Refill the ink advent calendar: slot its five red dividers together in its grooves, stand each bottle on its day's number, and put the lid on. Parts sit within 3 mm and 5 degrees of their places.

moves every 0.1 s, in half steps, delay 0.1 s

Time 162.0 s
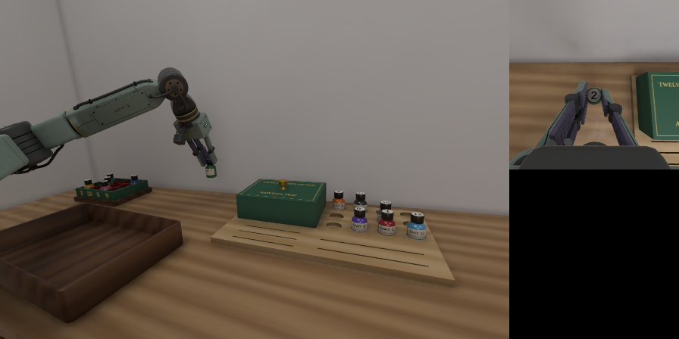C514 R460534444520587546592500460022e368512387

hold
hold
hold
hold
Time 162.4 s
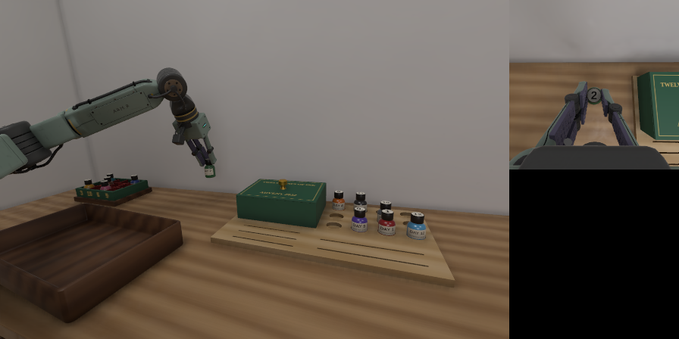C514 R460534444520587546592500460022e368512386

hold
R477500511
R451500524
R424500536
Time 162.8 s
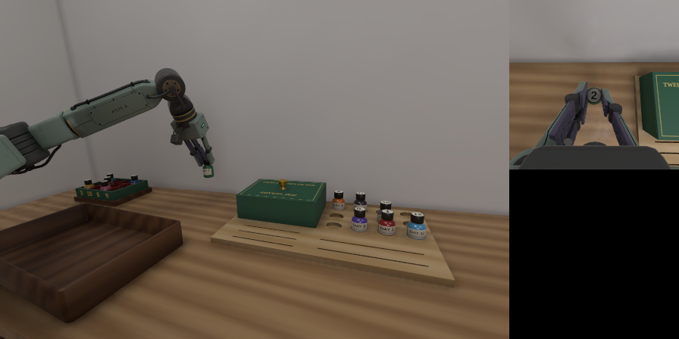C514 R455534446520587546592500460022e365513385

R410500544e449508476
R404498548e449508474
R402498547e453510474
R398500549e459512476
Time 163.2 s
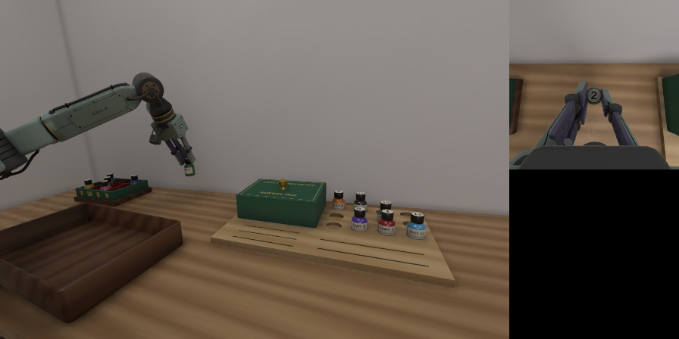C514 R436534456520587546592500460022e355516380

R400500547e463510476
R402500545e471506481
R400498547e475504483
R402498547e477502483
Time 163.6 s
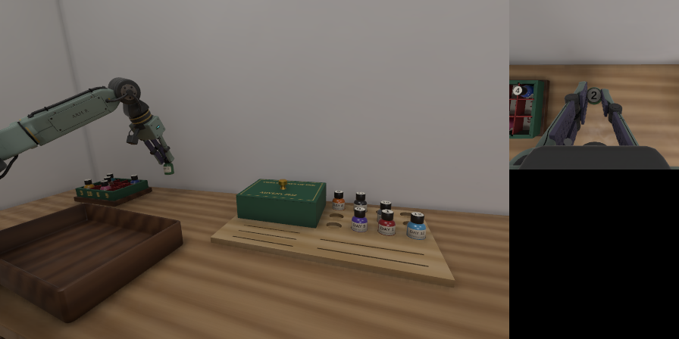C514 R415534466520587545592500460022e348518376

R402498547e481500485
R400502547e486502489
R400500549e492496494
R402500549
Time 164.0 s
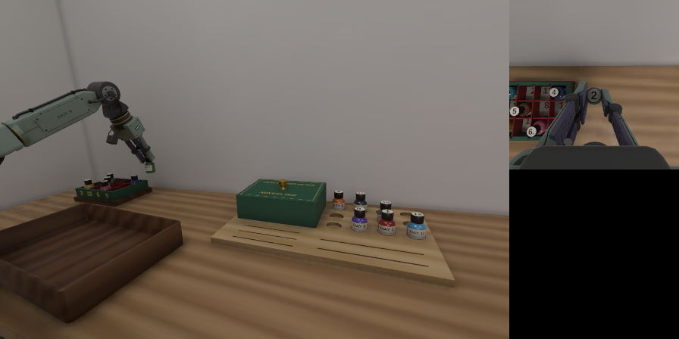C514 R395534476520587545592499460022e346517374

R400498547
R400500547
R404500548502498502500
R404502548e523476515
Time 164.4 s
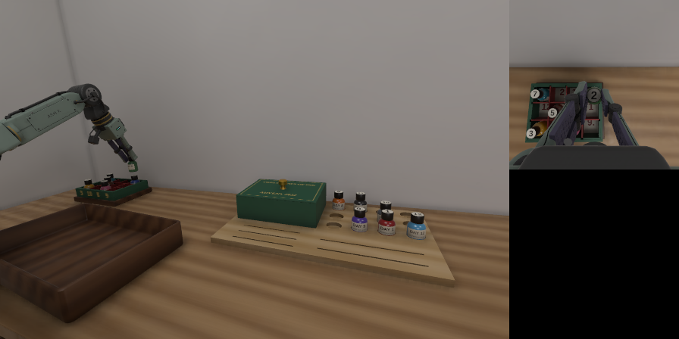C514 R374534486520587545592499460022e348516375

R408502546e533472520
R424502536e537472524
R447506528
R469506517
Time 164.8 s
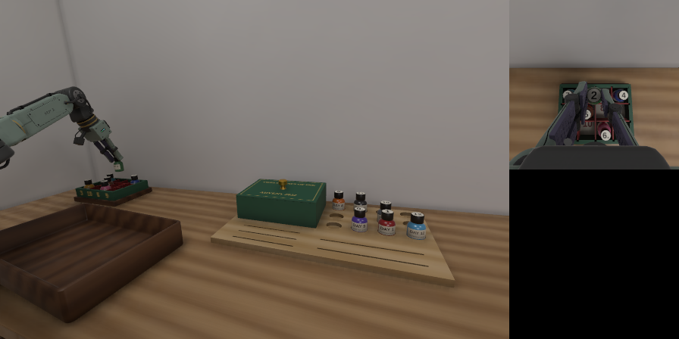C514 R358535493520587546592500460022e355510380

R486506509
hold
hold
hold
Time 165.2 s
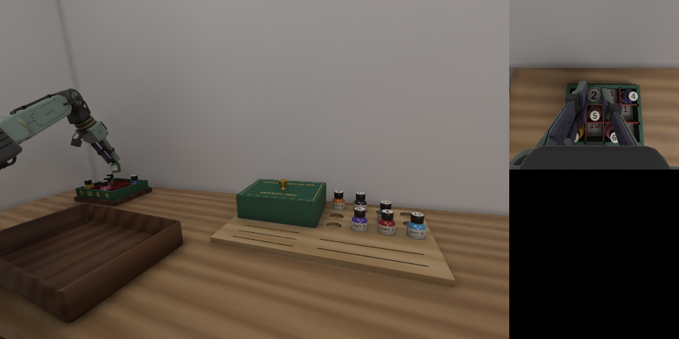C514 R357536494519587546592500461022e357510381

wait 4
R502498500
hold
hold
hold
R500524498
R498550498
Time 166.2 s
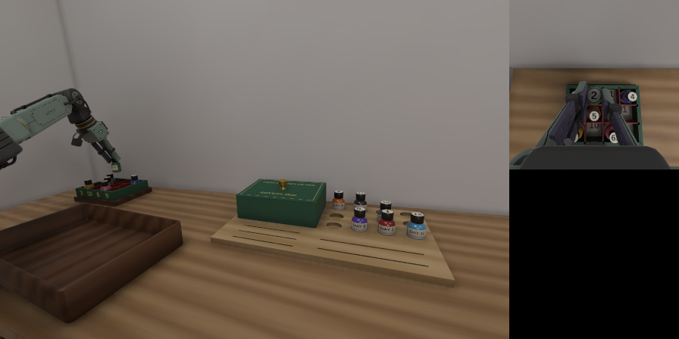C514 R357536494519587546592501461022e356511380

R498570500
R498572500
R500556498
R500534500
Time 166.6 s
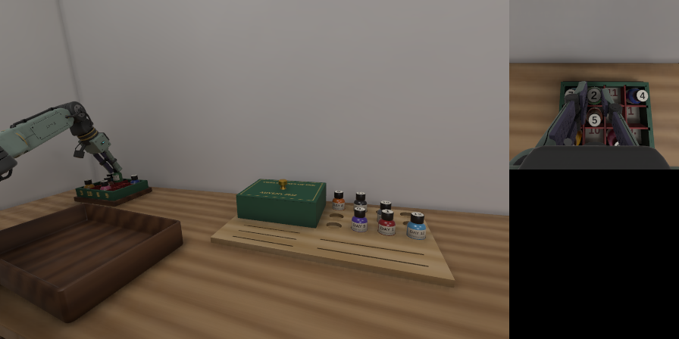C514 R357550494519587546592500461022e352520378

R500516500
R500510500500500500510
hold
hold
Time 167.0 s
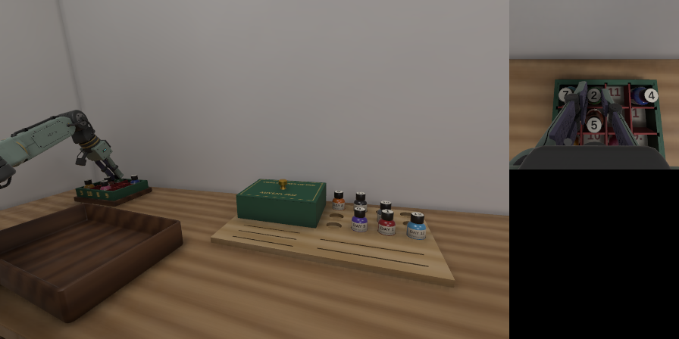C514 R357553494519587546592500461024e352522378

hold
hold
hold
R500472500
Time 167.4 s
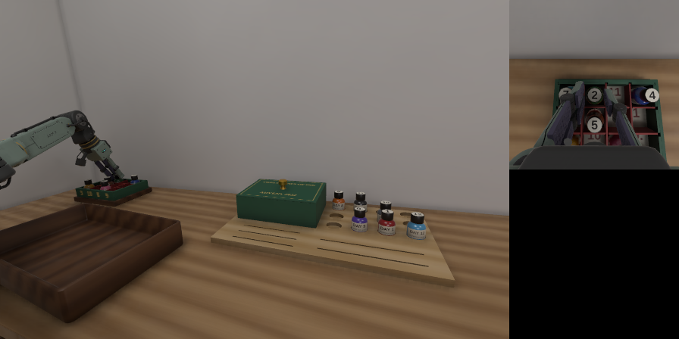C514 R357553494519587546592500461032e352522378

R508446496e504462504
R543444482
R578466468
R602486461
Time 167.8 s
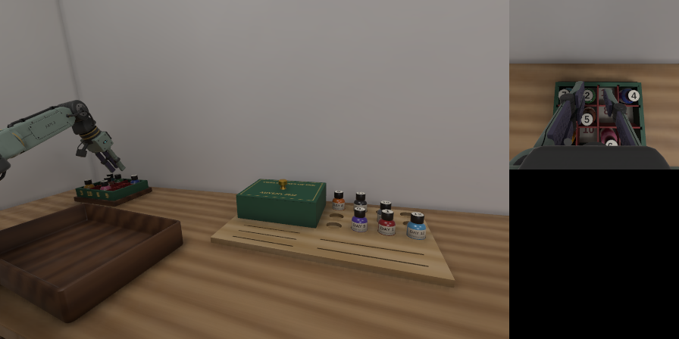C514 R365544491519587546592501461032e349518376

R610498455498500498500
R610502455e486514491
R614502455498502500500e496506498
R610502455498502500500
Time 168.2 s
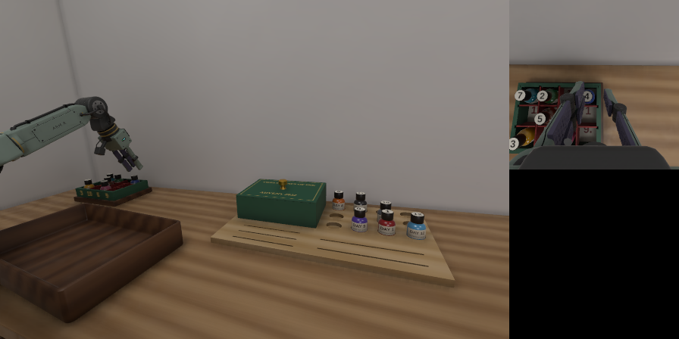C514 R387543482519587546592501461032e346521374

R610504455
R608500457e517500515
R612500455496502500500e521494519
R614500455e527490521
